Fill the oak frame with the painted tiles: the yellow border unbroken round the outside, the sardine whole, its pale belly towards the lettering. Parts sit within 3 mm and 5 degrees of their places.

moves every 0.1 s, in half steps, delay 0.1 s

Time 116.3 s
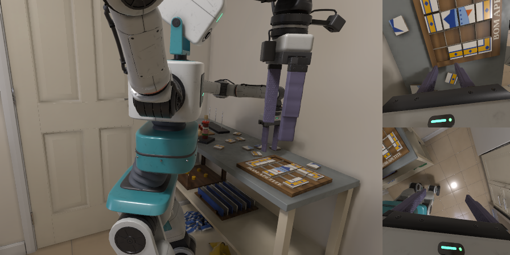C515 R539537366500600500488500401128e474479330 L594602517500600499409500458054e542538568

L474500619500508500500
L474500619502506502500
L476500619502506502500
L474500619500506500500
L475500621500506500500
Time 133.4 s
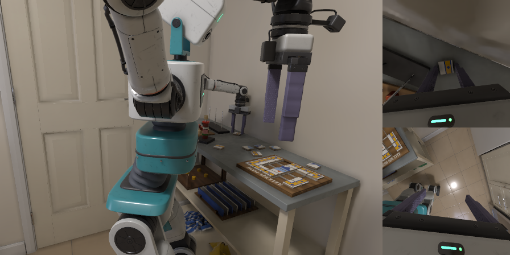C515 R539537366500600500488500401128e474479330 L580611615500600500582500443054e512532585

hold
hold
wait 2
L500498500500500500494
L500486500
L502470496
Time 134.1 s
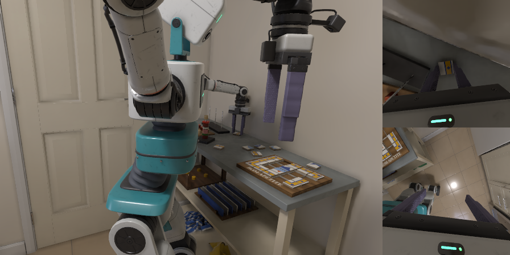C515 R539537366500600500488500401128e474479330 L580611615500600500582500443044e512532585

L504458477500502500500
L507456455500504500500
L516470424500506500500
L521486399500508500500
L524496387498510500500
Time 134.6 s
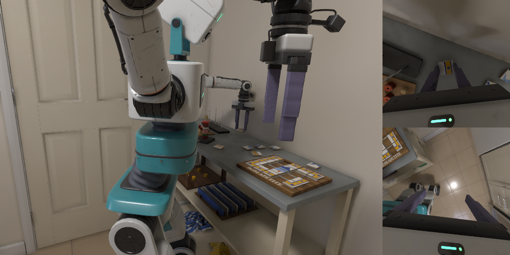C515 R539537366500600500488500401128e474479330 L584602598500600501580500440044e510529586

L524500385498510500500e520504496
L524500385498510500500e527504493
L524500385498510500500
L524500385498510500500
L524500385498510500500
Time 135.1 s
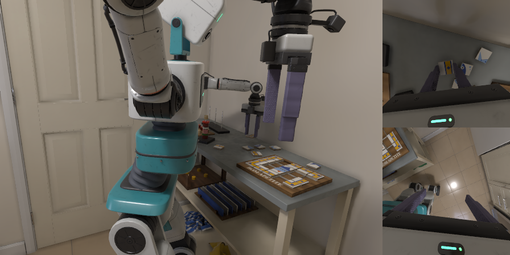C515 R539537366500600500488500401128e474479330 L590602569500600500574500433044e515531584

L524500385500510500500
L522500385500510500500
L524500387498508500500e560516463
L524500387498510500500e564512457
L524500385500510500500e565510451
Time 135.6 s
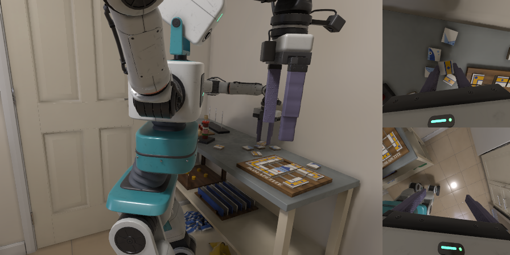C515 R539537366500600500488500401128e474479330 L598602537500600500568500426044e531536577

L524500385500510500500
L524500387498510500500
L524500387498510500500
L524500387500510498500
L524500385500510498500
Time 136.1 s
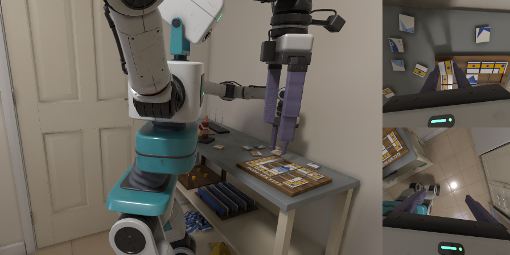C515 R539537366500600500488500401128e474479330 L605602505499600500560501420044e550540560

L524500385498510500500
L524500387500508498500e545496409
L522500387500508498500
L522498389498510498500
L520506401498510498500
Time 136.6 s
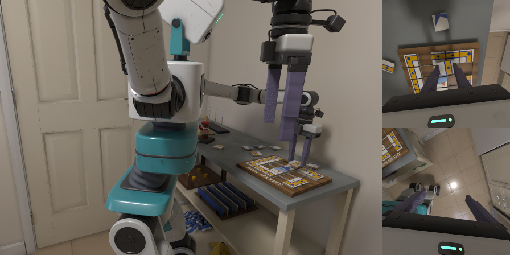C515 R539537366500600500488500401128e474479330 L612602473499600500553501415044e564540534

L516512422500506498500
L513512450500504498500
L507510473
L503508490
hold
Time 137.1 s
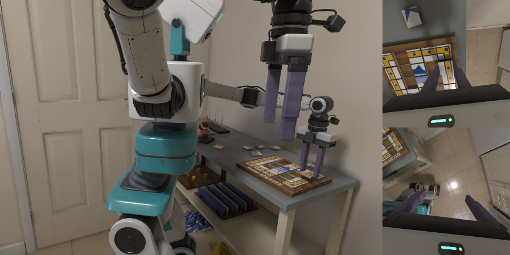C515 R539537366500600500488500401128e474479330 L615605457500600500549500413044e567541515

L500500500
hold
L500502500
L500510500
L500520502
L500520502
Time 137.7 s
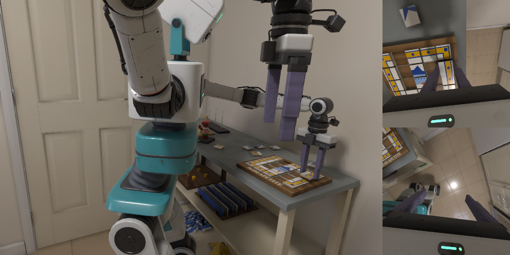C515 R539537366500600500488500401128e474479330 L615606457500600500549500413044e567541515

L500514500500500500510
L500506500
hold
L500500500
L500498500
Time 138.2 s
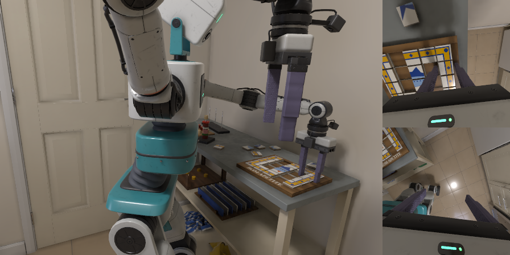C515 R539537366500600500488500401128e474479330 L615609458500600500549500413054e566543515

L500486500
L502472504
L514466521500498498500
L531470543502496498500e502476520
L550482571504494498500e499480526
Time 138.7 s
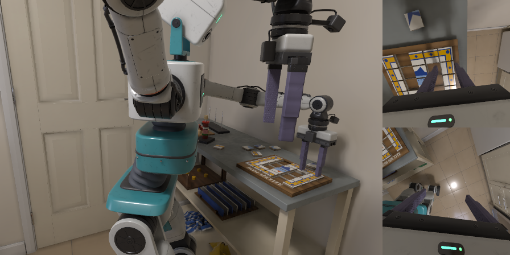C515 R539537366500600500488500401128e474479330 L617603461501600500550499413054e567541517

L566494592504492496500e499488526
L571502599503490494500e499488526
L569502597503492494500
L557514582504494496500
L545526564504494496500
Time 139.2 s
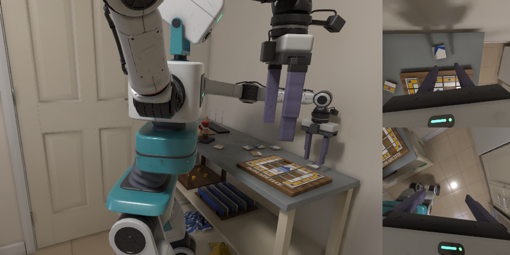C515 R539537366500600500488500401128e474479330 L635602486505600503556500417054e567536523

L530526541504496496500
L517518524
L507508509
hold
hold
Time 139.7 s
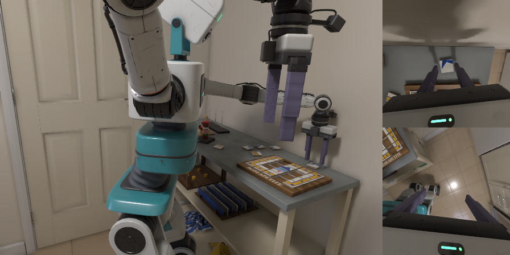C515 R539537366500600500488500401128e474479330 L640607495507600505558500418054e567538521

L500500500500498500500
hold
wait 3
L500500498
hold
hold
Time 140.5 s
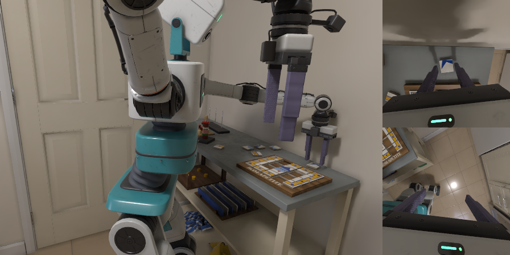C515 R539537366500600500488500401128e474479330 L640607494507600505559500419054e567538521

hold
L502510500
L502522500
L502522500
L502516500500500500486
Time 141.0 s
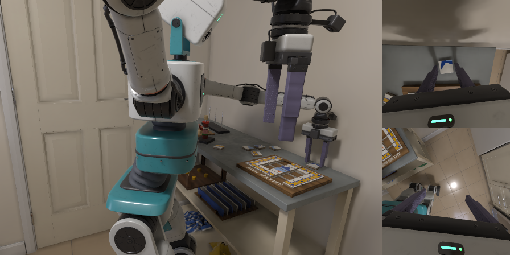C515 R539537366500600500488500401128e474479330 L641610494507600505558500419054e567539520

L500508500
hold
hold
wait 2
L500498500500500500494
L500486500
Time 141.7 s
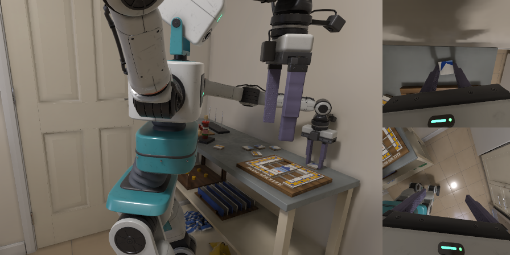C515 R539537366500600500488500401128e474479330 L641612494507600505558500419044e567540519

L498470498500504500500
L491456495500524500500
L485454490500546500500
L478470480500566500500e496486537
L471490477500582500500
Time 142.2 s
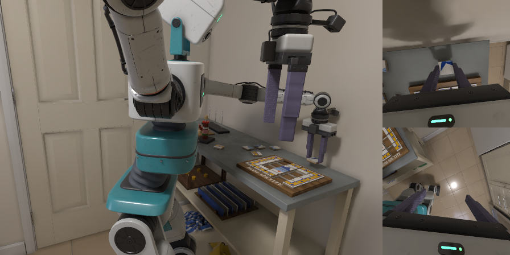C515 R539537366500600500488500401128e474479330 L639603493508600504542500409044e566537524

L469500477500588502500
L469500475498588502500
L469500475498586502500
L471500475500588500500
L471500477500588500500e495498513
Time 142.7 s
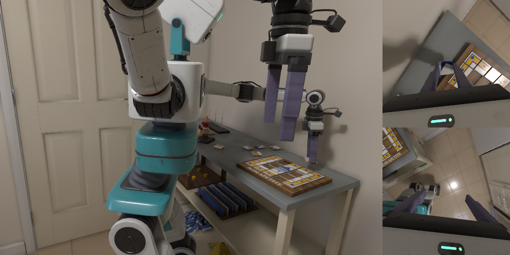C515 R539537366500600500488500401128e474479330 L631602486508600496462500407044e565537532

L469500475500588500500e499494508
L469500475500588500500
L469500477500588500500
L469500477500588500500
L471500477500588500500
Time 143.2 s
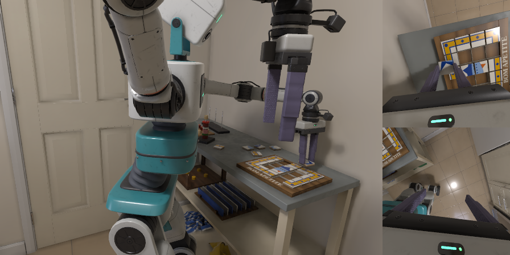C515 R539537366500600500488500401128e474479330 L622602479502600492403500476044e564538534

L471500475500588500500
L469500475500588500500e505494487
L469500475500588500500e505490487
L471500477500586500500
L476504478500576500500
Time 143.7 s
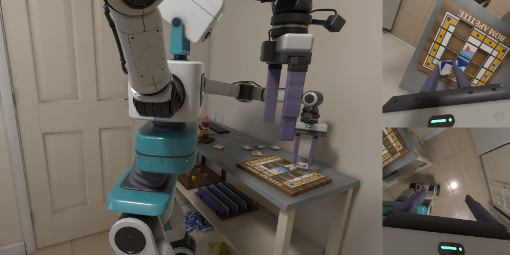C515 R539537366500600500488500401128e474479330 L614602472496600493414500550044e565537531

L480508482500564500500
L485512490500544500500
L491512495500524500500
L496508496500510500500
hold
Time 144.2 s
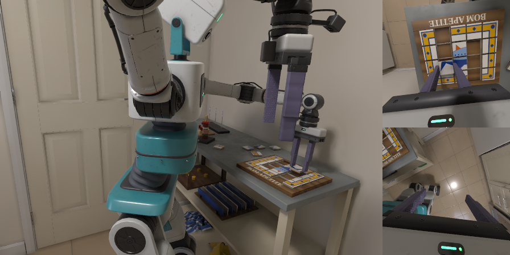C515 R539537366500600500488500401128e474479330 L609604468493600496450500587044e565538528

hold
hold
L500508500
L498516500
L498516500
